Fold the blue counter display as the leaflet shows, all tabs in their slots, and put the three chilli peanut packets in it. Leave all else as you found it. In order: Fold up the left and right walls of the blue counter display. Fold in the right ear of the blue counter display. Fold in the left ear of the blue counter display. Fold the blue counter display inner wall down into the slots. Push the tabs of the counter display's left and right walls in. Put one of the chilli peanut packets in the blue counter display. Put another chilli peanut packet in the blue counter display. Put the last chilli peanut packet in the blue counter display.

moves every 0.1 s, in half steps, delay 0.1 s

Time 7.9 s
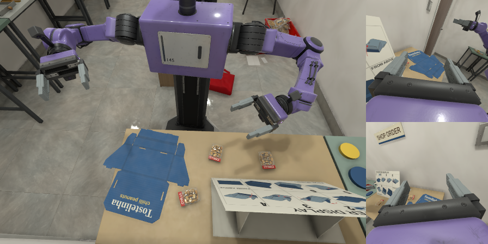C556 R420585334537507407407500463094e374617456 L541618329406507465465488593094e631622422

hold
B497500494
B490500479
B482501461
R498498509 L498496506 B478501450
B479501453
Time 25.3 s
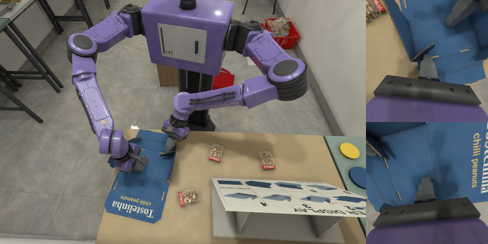C556 R453676313520598495476500403000e412593388 L481674332467581451417500555000e569587342

L514502538
hold
hold
hold
hold
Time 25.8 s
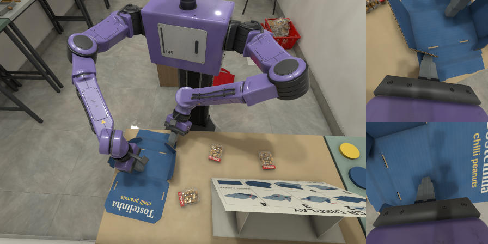C556 R453676313520598495476500403000e412593388 L483674337467581451417500555000e570587342

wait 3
L500502497
hold
hold
R498510499 L495498514504516495510
L489492532507532488500
R498512499 L483488557510556480500
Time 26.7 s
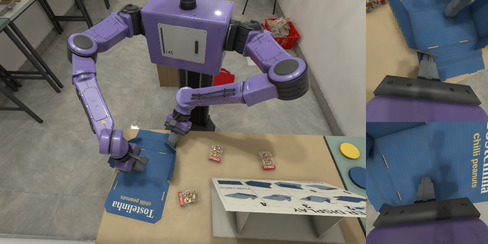C556 R453676313520598495476500403000e412593388 L483674338467581452418501558010e570586342

L478486573513572472510
R498514499 L475488581516584469500
R498516499 L473490580517588468512
L472494574517590468500
L473498570517590468511
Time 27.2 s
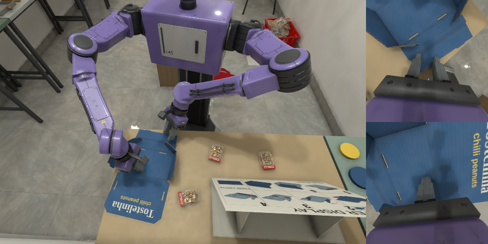C556 R453676313520598495476500403000e412593388 L479672351465590475454507589032e566579344

L475502564516588469500
L476504559516584472506
L480510550516572475500
L483514542513560480500
L488518529509544484500
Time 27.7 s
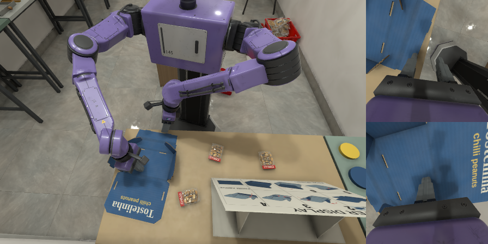C556 R453676313520598495476500403000e412593388 L475672363477597500507502600049e556577344

L493518520506530489500
L496514509
L498510503
hold
hold
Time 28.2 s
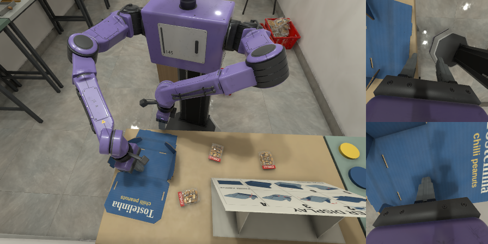C556 R453676313520598495476500403000e412593388 L474675367484598506523498597049e552578344

hold
hold
hold
hold
L499502494
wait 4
L489508492500498500500
L481514486500496500500
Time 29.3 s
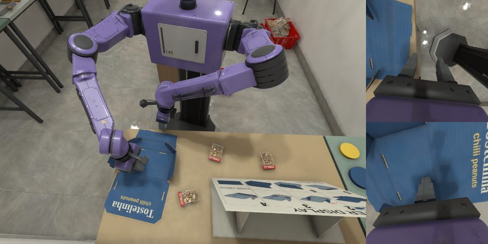C556 R453676313520598495476500403000e412593388 L474675366484598506523498597049e552578344

L480514480
L485510476
L493506480
L496502485
L497498488
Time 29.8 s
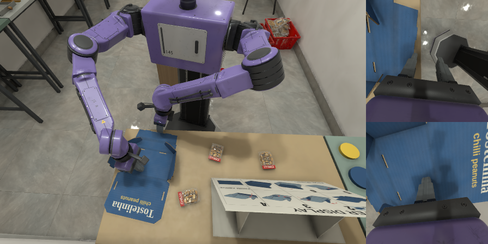C556 R453676313520598495476500403000e412593388 L471677364484598506521498598048e551580344

L496492489
L496484489
L496476489
L497472488500500500503
L495468486
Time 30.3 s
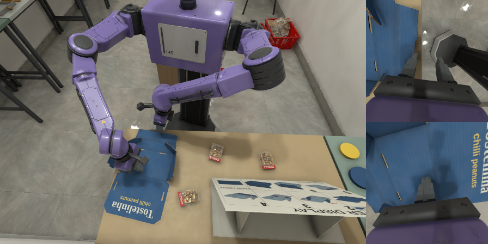C556 R453676312520598494476499403000e412593388 L471674363484599506521497598048e552579344

L495468484
L496472485499500502500
L498486499
L500504513
L502528517
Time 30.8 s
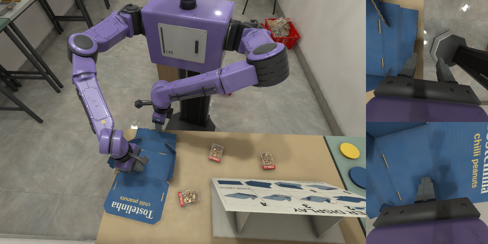C556 R453676312520598494476499403000e412593388 L471670362484598506521497598051e553577345

L502546514
L502544501
L498530489
L496506482497500500500
L495490484494500501500
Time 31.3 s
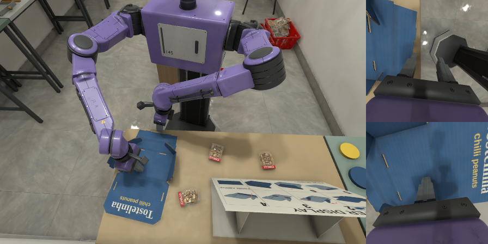C556 R453676312520598494476499403000e412593388 L471676364483598506521498598051e551580344

L496472482
L495464484
L496468485
hold
hold
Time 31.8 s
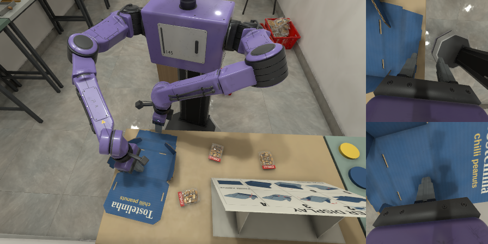C556 R453676312520598494476499403000e412593388 L471671361483598503521500598051e552577345

hold
hold
R500516503 L503512512503500500500
R500518503 L506524525506500499500
R499520504 L507536528
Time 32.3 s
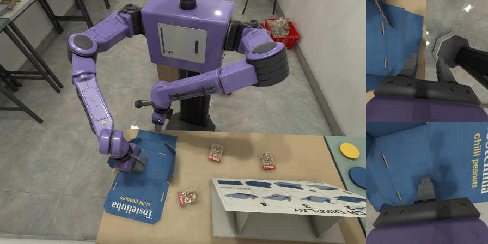C556 R453676312520598494476499403000e412593388 L471671362483598504521499598051e552577344

R501522506 L504538518
L502532507503502500500
R501524506 L500524497
L498516493
L497508488
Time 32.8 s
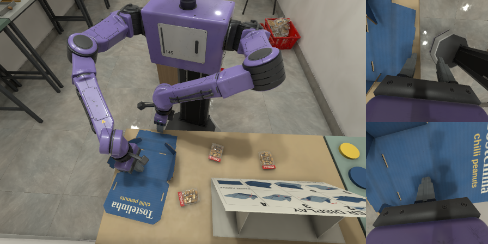C556 R453676312520598494476499403000e412593388 L472677364484598506522498598051e551580344

L495504486
L496504482
hold
hold
hold
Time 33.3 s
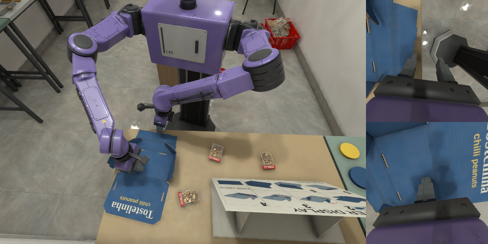C556 R453676312520598493476498403000e412593388 L471677363484598507522497597050e551581344

hold
L497504488
L497502488
L497498488
L497494488
L495486486
L495478486
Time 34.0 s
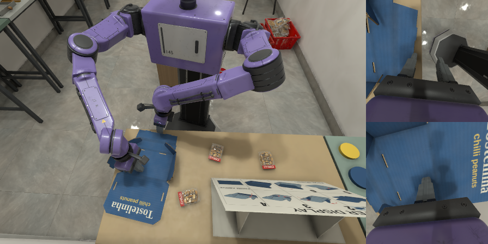C556 R453676312520598493476498403000e412593388 L471676363484598507522496597050e552581344

L495472484
L496468482
L494468481
L494470481
L496478482
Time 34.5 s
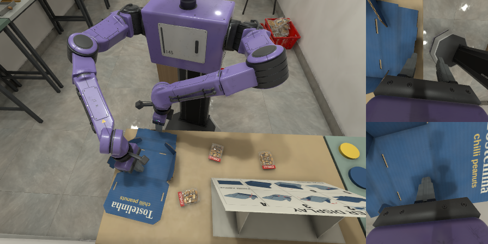C556 R453676312520598493476498403000e412593388 L471670362484598507522496597050e553578344

hold
hold
hold
hold
L499508504
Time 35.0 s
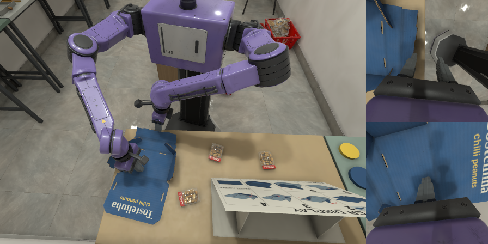C556 R453676312520598493476498403000e412593388 L471668361484598507522497597050e554577344

L502518517
L503536520
L502550514
L500544500
L497530488
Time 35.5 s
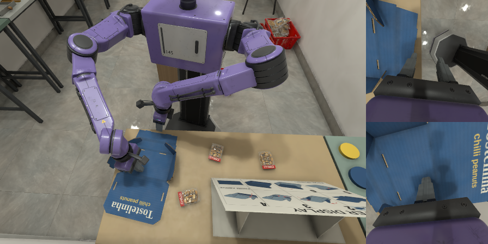C556 R453676312520598494476498403000e412593388 L471674364484598506522497598051e552579344

L496506482497500500500
L496488482494500501500
L494472481
L494464481
L495470484
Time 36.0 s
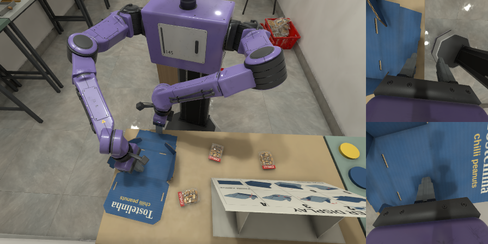C556 R453676312520598494476498403000e412593388 L471673361483598504522500598051e552578344

hold
hold
hold
hold
L504512515503500500500
L507524530506500499500
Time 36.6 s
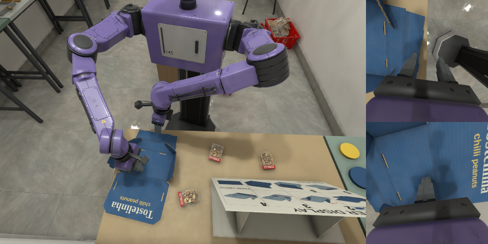C556 R453676312520598494476498403000e412593388 L471670360483598504522500598051e553577344

L508534533
L504538521
L501532508
L498526499e487504500
L498516493e492500501
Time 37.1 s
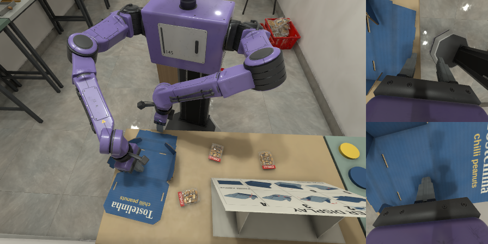C556 R453676312520598494476498403000e412593388 L472676364483598506522498598051e551580344

L497508488e497500500
L496504485
L496504482
hold
hold
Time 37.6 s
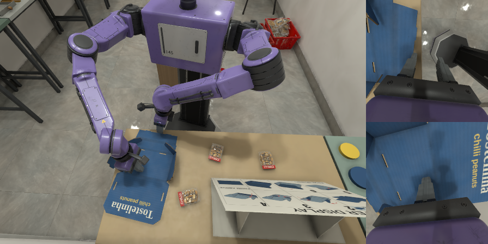C556 R453676312520598493476498403000e412593388 L471677363484598506522497597050e551580344

L497502488
L497500488
L497498488
L497494488
L497486488
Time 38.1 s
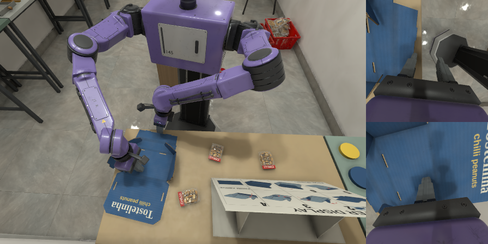C556 R453676312520598493476498403000e412593388 L471676363484598507522497597050e551580344

L496480485
L496474485
L496470482
L494470481
L495470476
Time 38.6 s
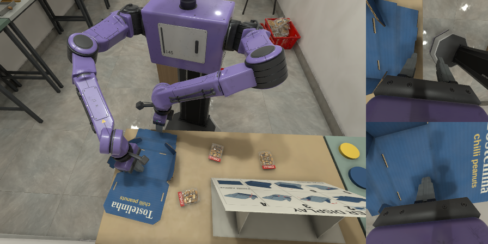C556 R453676312520598493476498403000e412593388 L471672362484598507522497597050e553578344

L493472470496500502500
L492472464493500502500
L490474460
L489476457
L489476452
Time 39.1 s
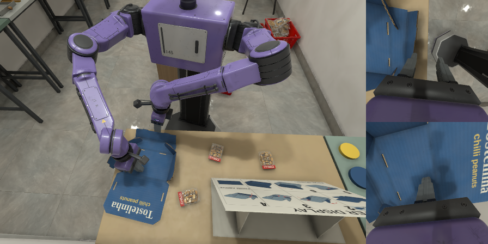C556 R453676312520598493476498403000e412593388 L470666358483598505522499598050e554576345

L489478452
L490482460
hold
hold
hold
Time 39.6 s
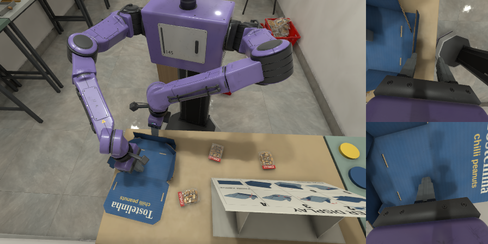C556 R453676312520598494476498403000e412593388 L469663352483598504522500598051e555575345

hold
hold
L495494474488500509500
L489488454480500517500
L486486435472500527500
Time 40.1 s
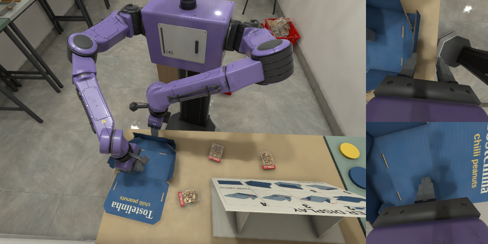C556 R453676312520598494476498403000e412593388 L468662350480598501522504597051e556575345

L485490426472502527500
L485500424475502524500
L485512426482502517500
L486526435487502510500
L488534446494500505500
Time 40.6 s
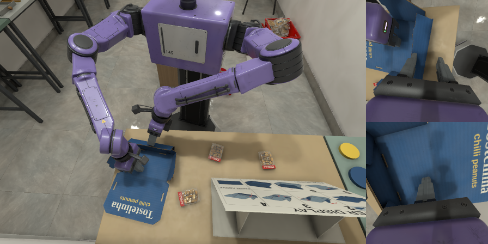C556 R453676312520598494477498403000e412593388 L466662337466593487521521595051e560576345

L491538461500500500500
L494538475504498495500
R500524503 L497538488508498493500
L498540496513498490500
L500542500520498483497
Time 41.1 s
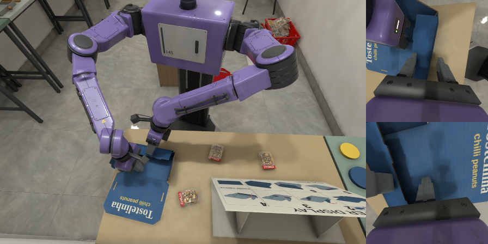C556 R453676312520598494477498403000e412593388 L464666332466593486521522595052e558579343

R500524500 L500540500528498476500
L500534500530498473500
L497522500529498474500
L496516502522498481500
L497510500
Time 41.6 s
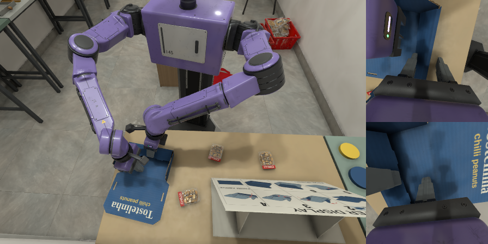C556 R453676312520598494476499403000e412593387 L464671332481598500522504598049e551584343

hold
hold
hold
hold
L499510502503500500493
L499512502503500500460
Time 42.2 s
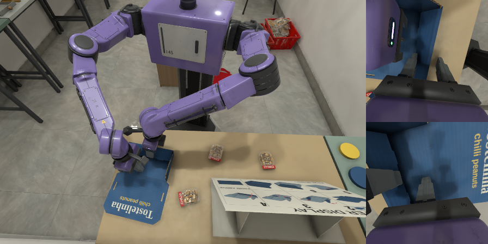C556 R453676312520598494476499403000e412593387 L464672332483598502521502598042e549584343

L499512504503500500460
L501508508503500500483
L500508510506500499500
L502508514
L501508518
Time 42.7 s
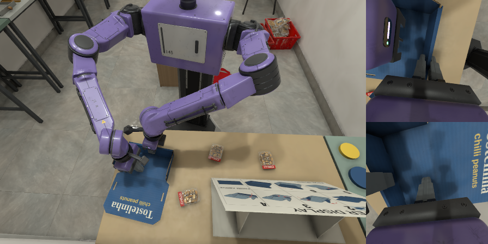C556 R453676312520598494476499403000e412593387 L464672332483598501522503597013e549583343

L503506522
hold
hold
hold
hold
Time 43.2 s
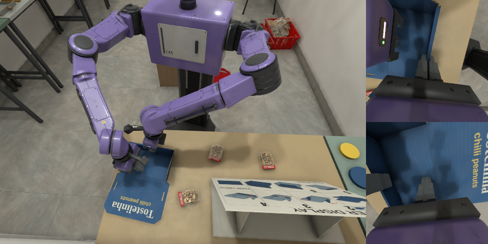C556 R453676312520598495476500403000e412593387 L465671333483598501521503598007e550583343

L502514514506502499497
L502520511
L501528508
L501534506
L499538504
L500540503
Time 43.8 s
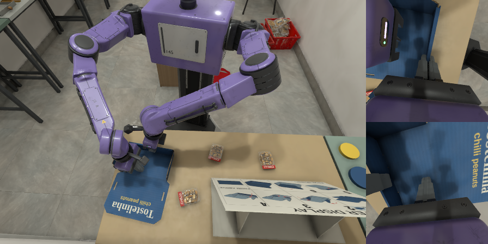C556 R453676313520598494476499403000e412593387 L465671333482598501521503598007e550584343

hold
hold
L500540503
hold
hold
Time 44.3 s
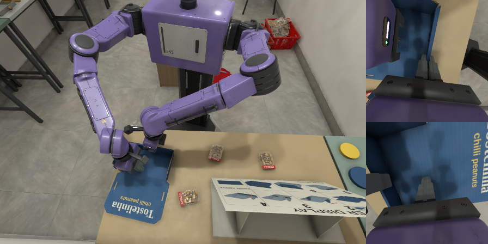C556 R453676313520598494476499403000e412593387 L465672333482598502521501598007e550584343

R498520499 L498528499502500497523
R498516499 L500514493502500497524
R498508499 L507486490501498498500
R496498499501500498510 L518434483499494504503
R491476498498502499507 L535412484494486511500e566442509
R485452496495506496505 L546406479488474519500
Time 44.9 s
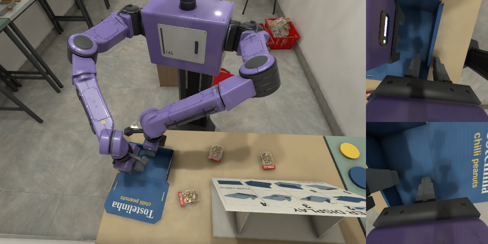C556 R453676312520598495476500403010e412593388 L466669332482598503520501598034e553582343

R480412493492512494500 L542422474481458528500
R474384495488518493507 L536442472474444538500
R470384500478534486500 L528464473471434546500
R468400506467550480504e415440577 L522476471469428549503
R472432511458564473500e407450591 L518484473469428552500
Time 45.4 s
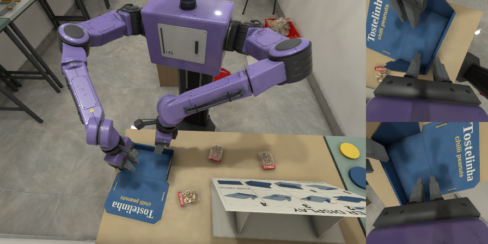C556 R449659312523596485466494406022e402583396 L473657326465592481488516598034e570573346

R477456518453570470504e413462593 L515486474469428552500
R482478521452570467500 L515488476470432550500
R488488523454566468504e443482573 L516490475471434548500
R489496524457564468500e453496560 L515492474471436546500
R491498526458562469500e455522551 L516492472471436546500
